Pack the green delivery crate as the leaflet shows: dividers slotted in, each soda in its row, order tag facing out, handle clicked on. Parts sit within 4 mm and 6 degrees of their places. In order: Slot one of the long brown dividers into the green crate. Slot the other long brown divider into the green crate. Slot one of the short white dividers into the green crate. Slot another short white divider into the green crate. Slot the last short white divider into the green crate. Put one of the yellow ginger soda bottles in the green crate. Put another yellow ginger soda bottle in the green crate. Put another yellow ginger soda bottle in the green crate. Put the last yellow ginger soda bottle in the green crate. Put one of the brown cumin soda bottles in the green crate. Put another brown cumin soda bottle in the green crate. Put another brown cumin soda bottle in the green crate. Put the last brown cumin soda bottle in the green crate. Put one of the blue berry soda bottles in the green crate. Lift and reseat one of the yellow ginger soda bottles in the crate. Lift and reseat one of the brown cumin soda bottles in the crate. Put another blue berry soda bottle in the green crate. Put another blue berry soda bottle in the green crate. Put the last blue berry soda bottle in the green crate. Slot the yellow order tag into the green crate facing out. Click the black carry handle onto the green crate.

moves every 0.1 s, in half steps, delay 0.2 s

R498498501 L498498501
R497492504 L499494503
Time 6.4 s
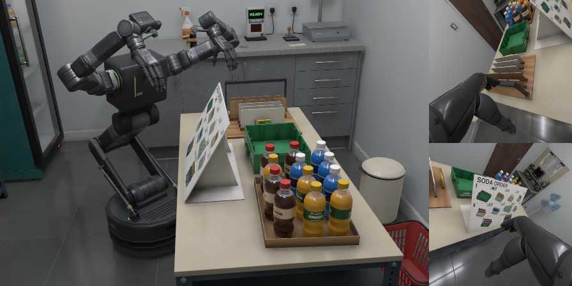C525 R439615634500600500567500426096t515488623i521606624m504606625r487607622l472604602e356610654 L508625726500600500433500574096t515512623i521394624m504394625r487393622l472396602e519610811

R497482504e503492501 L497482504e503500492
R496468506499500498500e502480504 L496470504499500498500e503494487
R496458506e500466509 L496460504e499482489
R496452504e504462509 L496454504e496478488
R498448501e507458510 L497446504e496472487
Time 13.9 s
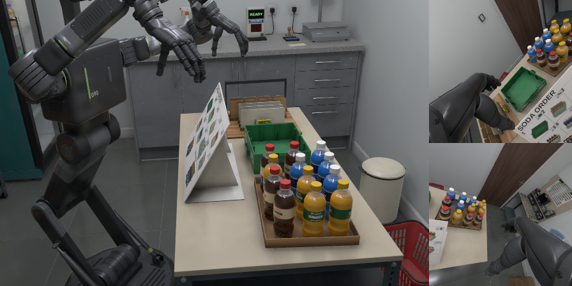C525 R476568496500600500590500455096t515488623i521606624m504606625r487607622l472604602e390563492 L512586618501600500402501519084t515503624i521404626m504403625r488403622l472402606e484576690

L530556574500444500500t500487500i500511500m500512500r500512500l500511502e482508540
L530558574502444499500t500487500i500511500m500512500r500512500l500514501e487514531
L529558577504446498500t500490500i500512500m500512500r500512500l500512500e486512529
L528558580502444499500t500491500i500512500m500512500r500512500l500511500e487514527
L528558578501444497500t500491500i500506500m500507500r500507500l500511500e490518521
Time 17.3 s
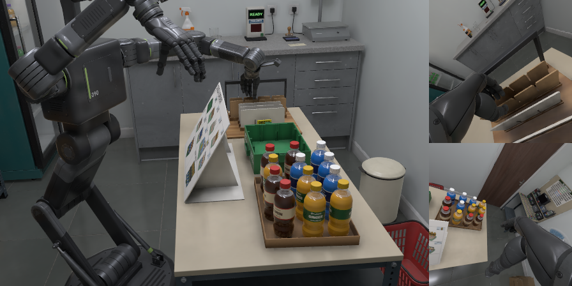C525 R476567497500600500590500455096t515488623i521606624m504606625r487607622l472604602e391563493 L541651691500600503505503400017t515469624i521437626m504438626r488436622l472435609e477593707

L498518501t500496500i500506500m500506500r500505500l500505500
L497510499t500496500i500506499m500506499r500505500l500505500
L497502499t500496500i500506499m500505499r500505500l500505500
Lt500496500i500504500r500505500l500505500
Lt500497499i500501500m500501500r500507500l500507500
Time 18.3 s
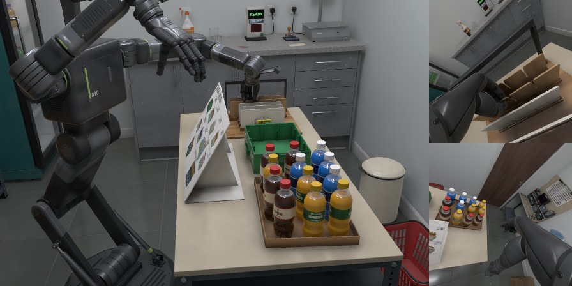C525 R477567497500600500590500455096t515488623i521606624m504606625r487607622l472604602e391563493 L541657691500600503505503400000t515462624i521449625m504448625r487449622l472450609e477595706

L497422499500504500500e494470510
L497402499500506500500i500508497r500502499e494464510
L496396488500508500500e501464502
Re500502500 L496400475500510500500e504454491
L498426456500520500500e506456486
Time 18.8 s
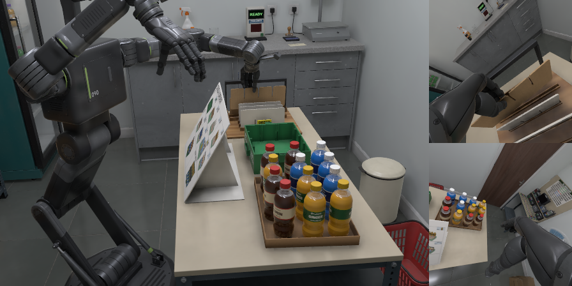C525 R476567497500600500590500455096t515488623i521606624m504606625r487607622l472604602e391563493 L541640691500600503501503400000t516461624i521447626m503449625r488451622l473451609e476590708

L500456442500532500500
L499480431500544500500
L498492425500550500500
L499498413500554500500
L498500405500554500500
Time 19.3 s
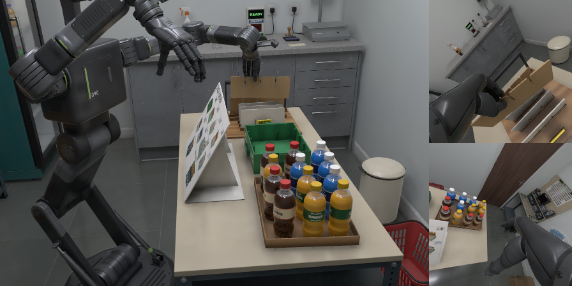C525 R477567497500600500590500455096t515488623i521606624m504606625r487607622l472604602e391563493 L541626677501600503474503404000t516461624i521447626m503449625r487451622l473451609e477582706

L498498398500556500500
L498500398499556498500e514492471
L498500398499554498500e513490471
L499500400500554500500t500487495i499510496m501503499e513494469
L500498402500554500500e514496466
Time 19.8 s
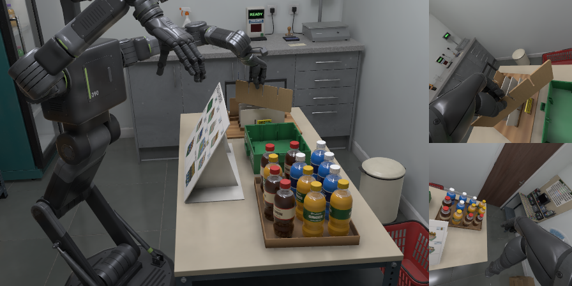C525 R476567497500600500590500455096t515488623i521606624m504606625r487607622l472604602e391563493 L542627651502600502430503429000t516461624i521447626m503449625r487451622l473451609e480581700

L500500402497554499500
L498498403497556499500
L498500411500556500500
L499500436500554500500
L499502458497550499500
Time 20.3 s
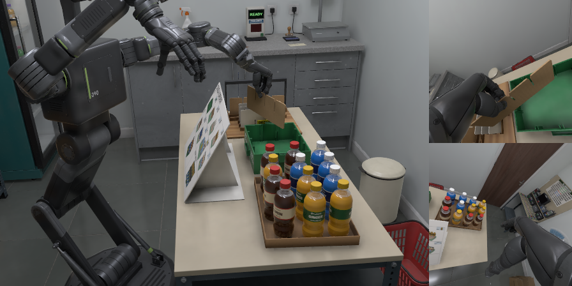C525 R476567497500600500590500455096t515488623i521606624m504606625r487607622l472604602e391563493 L543627624503600501404503472000t516462624i521448625m504449625r487451622l473451609e484580691

L500514455497534499500e504504489
L499530445
L499538453
L499540476500500500500
L499524494
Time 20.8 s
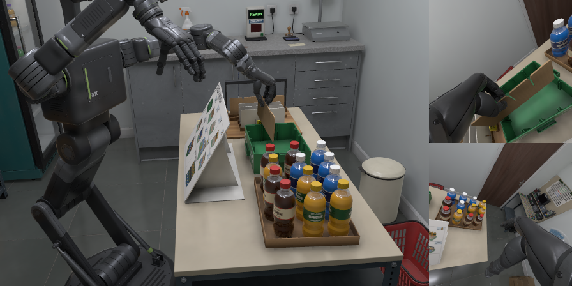C525 R476567497500600500590500455096t515488623i521606624m504606625r487607622l472604602e391563493 L543632610503600500400503502000t516462624i521448625m504449625r487451622l473451609e486582685

hold
hold
hold
hold
hold
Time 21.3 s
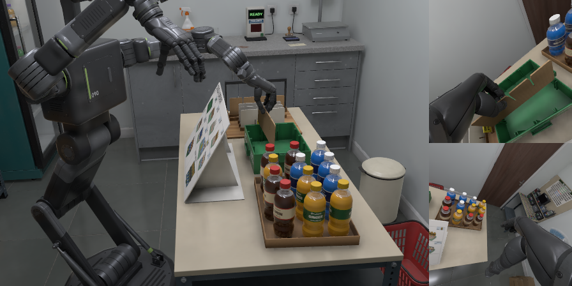C525 R476567497500600500590500455096t515488623i521606624m504606625r487607622l472604602e391563493 L543637608503600500400503502000t516462624i521448625m504449625r487451622l473451609e487584683

hold
L498498501
L499498503
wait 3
L500502500498506496500
L503506501495512494500
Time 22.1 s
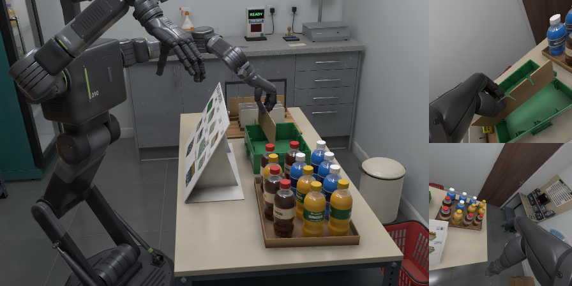C525 R476567497500600500590500455096t515488623i521606624m504606625r487607622l472604602e391563493 L544637608503600500400503502000t516462624i521448625m504449625r487451622l473451609e487585683

L501508502496510496500
L498506501
hold
hold
hold
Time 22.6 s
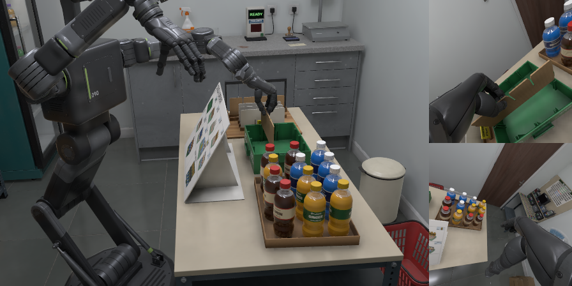C525 R476567497500600500590500455096t515488623i521606624m504606625r487607622l472604602e391563493 L544638608506600497401506508000t516462624i521448625m504449625r487451622l473451609e487586685

L498498501
L498500501
L498504501
L497508499
L497510499
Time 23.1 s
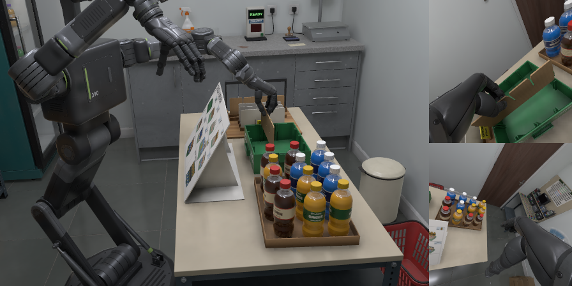C525 R476567496500600500590500455096t515488623i521606624m504606625r487607622l472604602e391563493 L545639608506600497401506508000t516462624i521448625m504449625r487451622l473451609e487586685

L498510501
L496508502
hold
hold
L498502501
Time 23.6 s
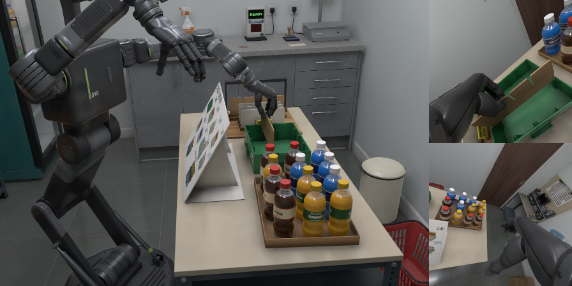C525 R476567496500600500590500455096t515488623i521606624m504606625r487607622l472604602e391563493 L544642608506600497401506508000t516462624i521448625m504449625r487451622l473451609e487588685

L500522500502500504500
L501546502503500510500t499487495i499511495m500502499e503512487
L503558501503500519500e506516477
L502558499503500523500e505516475
L500550500503500519500
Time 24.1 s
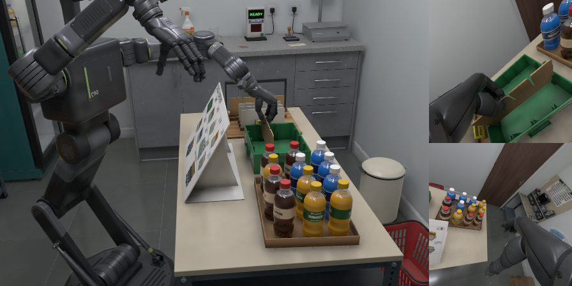C525 R476567497500600500590500455096t515488623i521606624m504606625r487607622l472604602e390563492 L545649608501600499400501508000t516462624i521448625m504449625r487451622l473451609e487589684

L500528500500500509500
L497516504
L496502502
R496498502
hold
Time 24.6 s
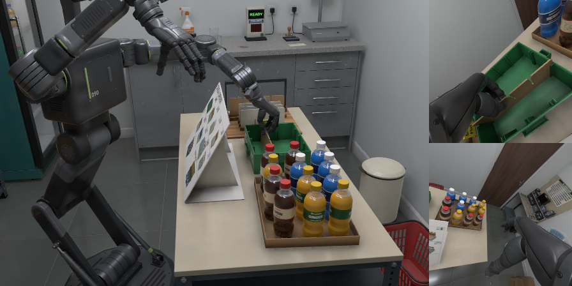C525 R476567497500600500590500455096t515488623i521606624m504606625r487607622l472604602e390563492 L545658608489599500401489508000t516462624i522448625m504449625r487451621l473451609e488593679

hold
hold
Lt499486495r500500501
L496498500
hold
Lr500502499
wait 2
L496500502t499493498i499505498m500501500r500501500
Lt500499500i500501500m500501500r500499500
L496498502t500501500i500499500m500499500l500499500
L496492502t500502500i500499500m500498500r500498500l500498500
L497470499t500502500i500498500m500497500r500497500l500497500
L497444504t500503500i500498500m500497500r500497500l500496500
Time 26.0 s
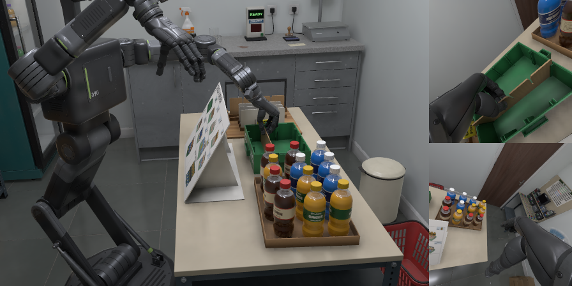C525 R476567497500600500590500455096t515488623i521606624m504606625r487607622l472604602e390563492 L545659608489599500401490508001t516463625i522447626m504448626r487451622l473451609e488593680

L497424521t500508500i500491500m500489500r501491500l500489500
L498420541500498500500i500490500m500489500r501487500l499487500
L496448551504478496500t500504500r500489499l500491500
L495480554511458490500r500493500l500493500e496482509
L494496570514448488500r500497500e495484512
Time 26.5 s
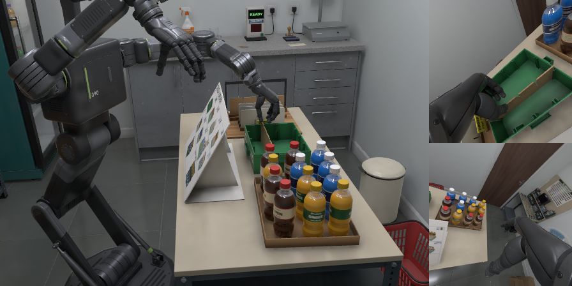C525 R476567496500600500590500455096t515488623i521606624m504606625r487607622l472604602e390563492 L544645612490599499401490507018t515471625i522438626m504438626r488441622l473439609e487588684

L494498588514446488500
L493500597513448487500
L494496601513448487500
L494498601513446487500
L493500597514446488500
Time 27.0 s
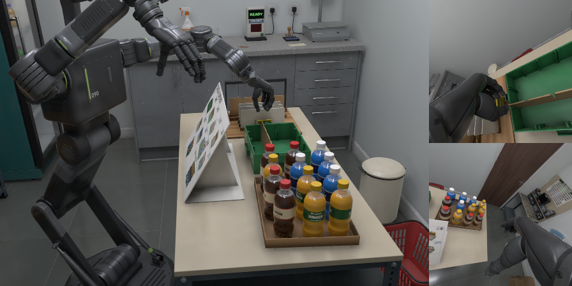C525 R476568496500600500590500455096t515488623i521606624m504606625r487607622l472604602e391563493 L543642632498600508407501464022t516472625i522435626m504435626r488434622l472433609e485585691

L494500599514446488500e494500514
L495498598514448488500
L495498598513448487500
L493500597513446487500
L495498598514446488500
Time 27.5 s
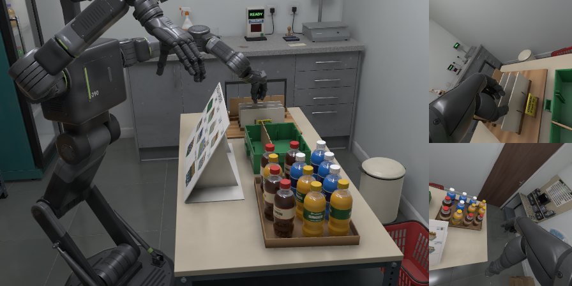C525 R476567497500600500590500455096t515488623i521606624m504606625r487607622l472604602e391563493 L542642659503598520436517425022t516471625i522435626m504435626r488434622l472432609e482586697

L496498596514448488500e496506509
L495500589513448487500e502498499
Re498498501 L494500579513448487500e505484488
L496504564511458490500e506488486
L496510551508472494500
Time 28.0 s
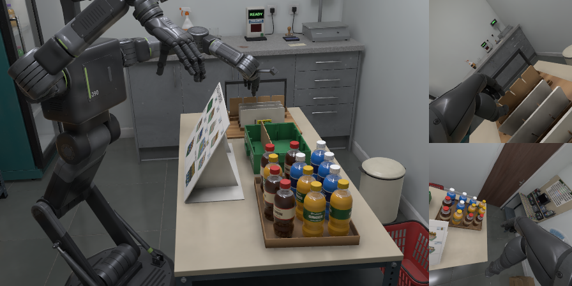C525 R476567497500600500590500455096t515488623i521606624m504606625r487607622l472604602e390563492 L541643685501595533481532407022t516471625i522435626m504435626r488434622l472432609e481588700

L495524536
L497534521502496499500
L497522508
L498506501
hold
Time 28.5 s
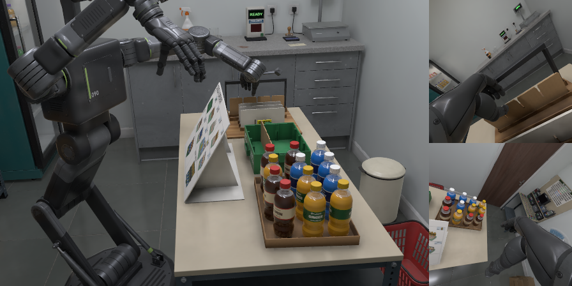C525 R476567497500600500590500455096t515488623i521606624m504606625r487607622l472604602e390562493 L540648698498592538504538408022t516471625i522435626m504435626r488434622l472432609e481588699

hold
hold
hold
L497514504t499494500i499506500m500506500r500505500l500505500
L496530506496500497500
L497534508486500498500t500494500i500506500m500506500r500506500l500505500
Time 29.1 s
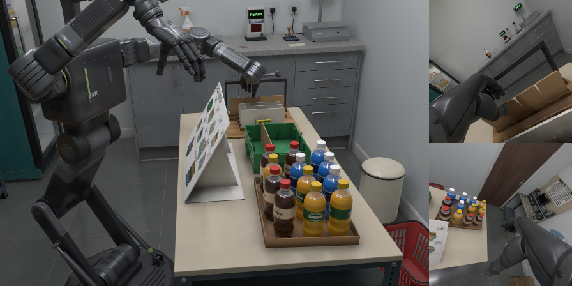C525 R476567497500600500590500455096t515488623i521606624m504606625r487607622l472604602e390562493 L540649698498592538504538408021t516471625i522435626m504435626r488434622l472433609e481589699

L498528510472500498500t500495500i500506500m500506500r500506500l500506500
L496518511475500499500t500495500i500506500m500506500r500506500l500505500
L496508504484500499500t500495500i500507500m500506500r500506500l500506500
L498502501493500499500t500495499m500505499r500506500l500506500
Lt500497499i500503499m500502499r500508500l500508500
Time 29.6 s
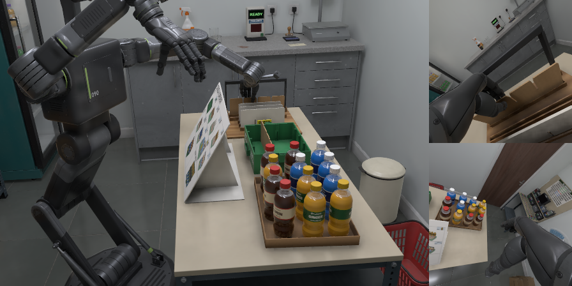C525 R476567497500600500590500455096t515488623i521606624m504606625r487607622l472604602e390562493 L540657700499597523504523403002t515462625i521445626m504445626r488444622l472442609e479591704

L497498499t501491496i499505497m500502498r500502499
Lt502485494i499506497m500502498r500503498
Lt502482494m500502499r500503499
L496494502t502483494i500504497r501502499
L497474499t502485495r501502499
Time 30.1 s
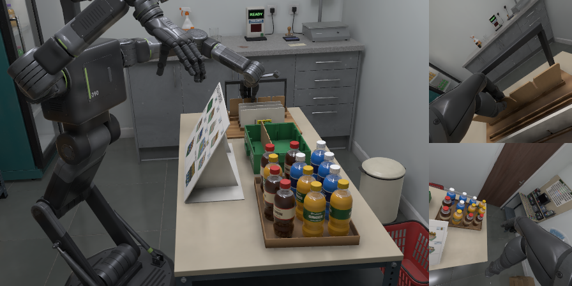C525 R477567497500600500590500455096t515488623i521606624m504606625r487607622l472604602e390563493 L540658700499598521504522402000t515462624i520449626m504448625r487448622l472451609e478591704

L497446495t502485495i500506497r501504498e499476503
L497416486
L498398474t501487495i499509497m500504498r500502499
L502394459e508460480
L504404445500502500500e512442465
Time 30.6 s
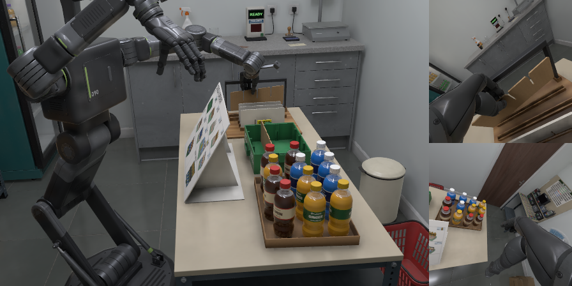C525 R476567497500600500590500455096t515488623i521606624m504606625r487607622l472604602e390562492 L540645698499598521505521402000t516460624i521446626m504447625r487450622l472451609e478587705

L506430437500514500500e513446462
L508458431499526503500
L510482430496542504500
L512492429496552504500
L515498419496558504500
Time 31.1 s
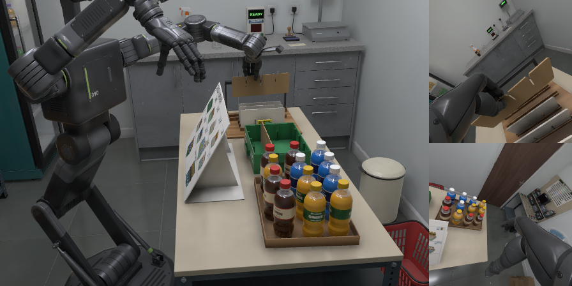C525 R476567497500600500590500455096t515488623i521606624m504606625r487607622l472604602e390562493 L543627682501598521491521403000t516460624i521446626m503448625r487450621l472451609e480576699

L518498406494558505500e508488476
L519500399494558505500e510486471
L519498399496558504500
L519498399496558504500
L520500401494558505500t499488495i500510496
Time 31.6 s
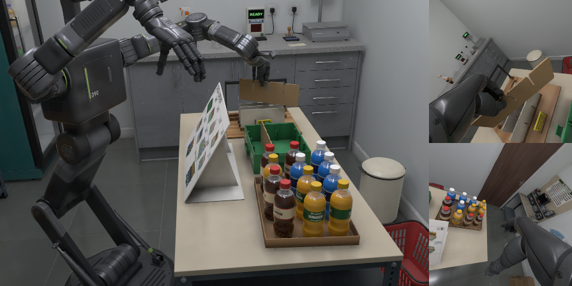C525 R476567497500600500590500455096t515488623i521606624m504606625r487607622l472604602e390563493 L548627659505599514442515420000t516460624i521446626m503448625r487450621l472451609e482573694

L520500401493558504500
L520500401493558504500
L520498401493558504500e510500466
L518500406494558505500e508498467
L514498430494558505500
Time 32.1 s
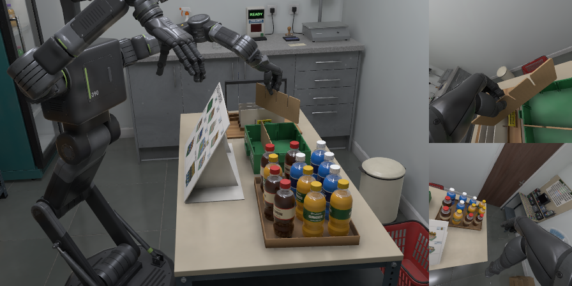C525 R476567497500600500590500455096t515488623i521606624m504606625r487607622l472604602e390562492 L555628631506600507408508461000t515461624i522447626m503448625r487449622l472451609e485573686

L510502453493554504500
L511512454495538503500
L513524445496520502500
L508536454
L503542474
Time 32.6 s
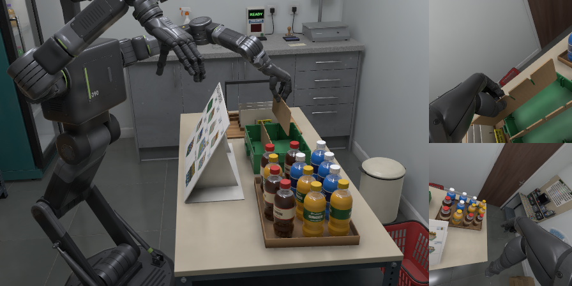C525 R476567497500600500590500455096t515488623i521606624m504606625r487607622l472604602e390562492 L559630614503600500400503504000t515461624i522447626m503448625r487449622l472451609e486575681

L500526491499500498500
hold
L497498504
hold
hold
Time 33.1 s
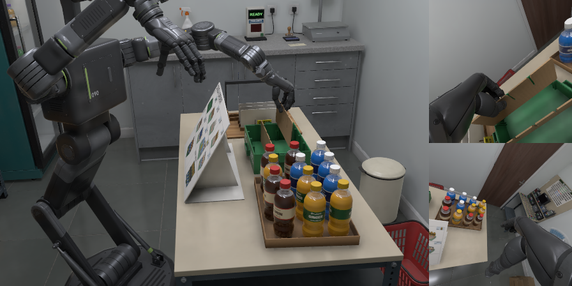C525 R476567496500600500590500455096t515488623i521606624m504606625r487607622l472604602e390562492 L560636608503600500400504506000t515461624i522447626m503448625r487449622l472451609e488579675

hold
hold
L498498501
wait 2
L500502504501500493500
L500506504503500487500
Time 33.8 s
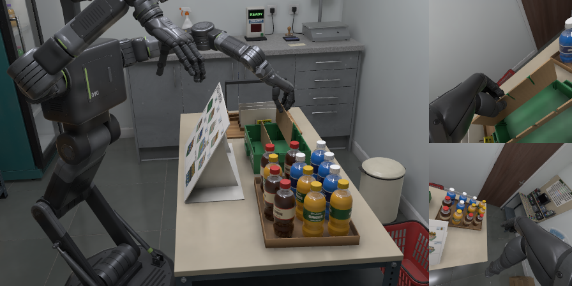C525 R476567497500600500590500455096t515488623i521606624m504606625r487607622l472604602e390562492 L560637608504600500400504506000t515461624i522447626m503448625r487449622l472451609e488579675

L499510503
L499508503
L498504501
L498500501
hold
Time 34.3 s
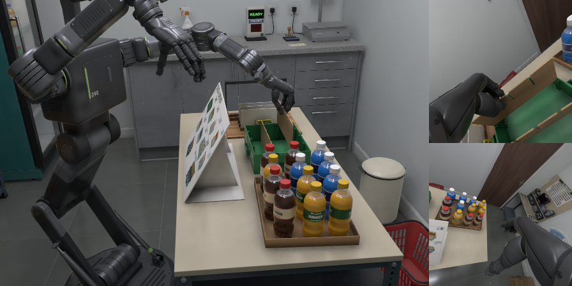C525 R476567497500600500590500455096t515488623i521606624m504606625r487607622l472604602e390562492 L561639609509600501401509506000t515461624i522447626m503448625r487449622l472451609e488580676

hold
hold
hold
hold
L496496502
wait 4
L498500501499498498500
L498504501e500496496
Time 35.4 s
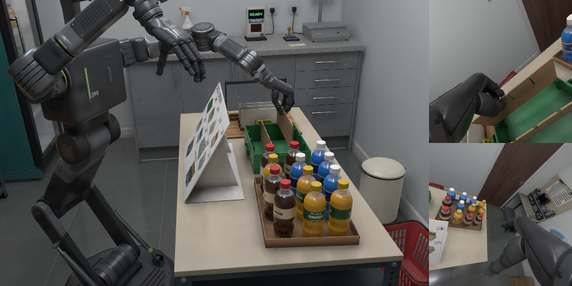C525 R476567497500600500590500455096t515488623i521606624m504606625r487607622l472604602e390562492 L560639609509600501401509506000t515461624i522447626m503448625r487449622l472451609e488580676

L498508501
L498508501
L498510501
L498508501
hold
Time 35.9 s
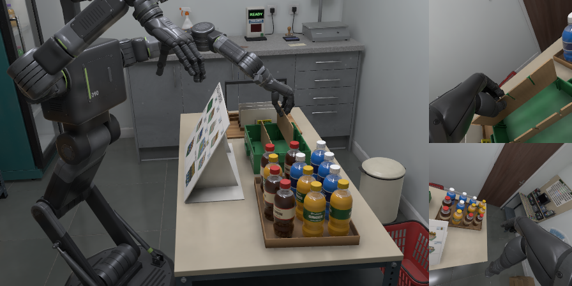C525 R476567496500600500590500455096t515488623i521606624m504606625r487607622l472604602e390562492 L561641609510600501401510505000t515461624i522447626m503448625r487449622l472451609e488580676

hold
L497502499
L498524501
L498548501
L496562502502500499500
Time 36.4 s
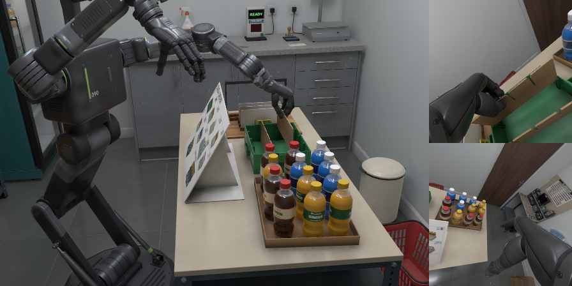C525 R476567497500600500590500455096t515488623i521606624m504606625r487607622l472604602e390562492 L561643609510600501401510505000t515461624i522447626m503448625r487449622l472451609e488581675

L497560499
L497548499
L496534502e502512490
L496516502t499487496m501504498r501502499
hold
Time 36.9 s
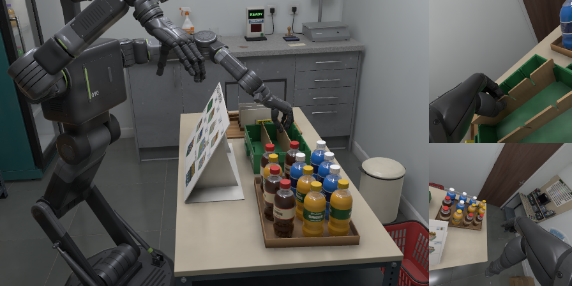C525 R476568497500600500590500455096t515488623i521606624m504606625r487607622l472604602e390562492 L561658609510600502401510505000t515461624i522447626m503448625r487449622l472451609e489588673

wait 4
L498500501
hold
hold
L498502501t500494498i499505498m500502499r500501500
Lt501500500i500501500m500501500r500501500
Lt500501500i500499500m500499500r500499500l500499500
L498494501t500501500i500498500m500498500r500498500l500498500
L498470501t500502500i500498500m500497500r500497500l500497500
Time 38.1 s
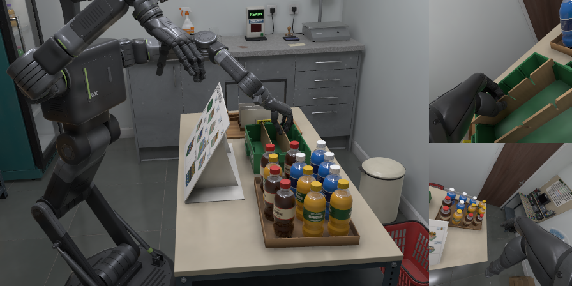C525 R476567497500600500590500455096t515488623i521606624m504606625r487607622l472604602e390562493 L560659609510599501401510505000t515462625i522447626m504448625r488449622l472451609e489589673

L497440504500502500500t500502500i500497500m500497500r500497500l500496500
L497422517500506500500t500508500i500491500m500491500r500489500l500490500
L496420533502514499500i500490500m500490501r500488500l500486500
L497448548505532497500t500506500l500490500e486476561
L497478557505548497500l500493500e479490575
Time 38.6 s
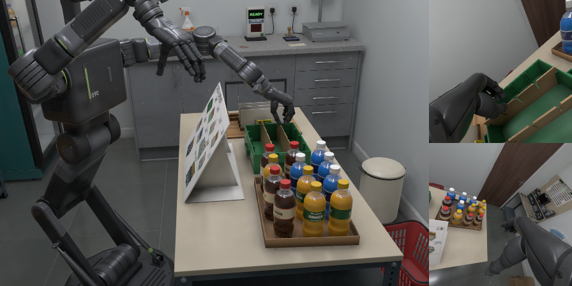C525 R476568496500600500590500455096t515488623i521606624m504606625r487607622l472604602e390562492 L560647611510599501401510508013t515468625i522440626m504440625r488440622l472442609e488584676

L496496569507556496500m500499500e474500582
L495498576507556496500
L492498578507556496500
L489498577507558496500
L481498574507558496500
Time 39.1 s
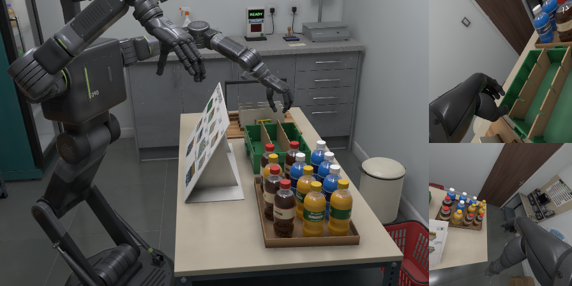C525 R476567497500600500590500455096t515488623i521606624m504606625r487607622l472604602e390562492 L560643628514599503415511551022t515472625i522434626m504435626r488434622l472433609e482582696

L473498571507558496500
L464496567507558496500
L459498565507558496500
L457498562507558496500
L460500558507558496500
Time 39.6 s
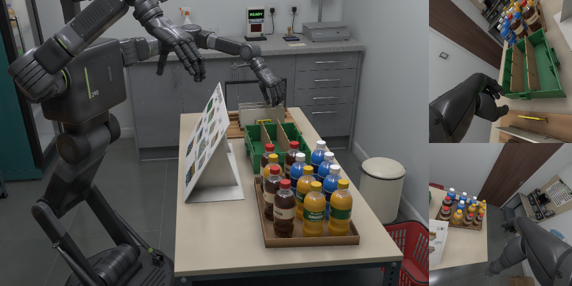C525 R476567497500600500590500455096t515488623i521606624m504606625r487607622l472604602e390562492 L553643647518598500452509587022t515472625i522434626m504435626r488434622l472433609e473587712

L466504548507552496500
L470512539506540499500
L478526527504522500500
L486534516503508501500
L491526509
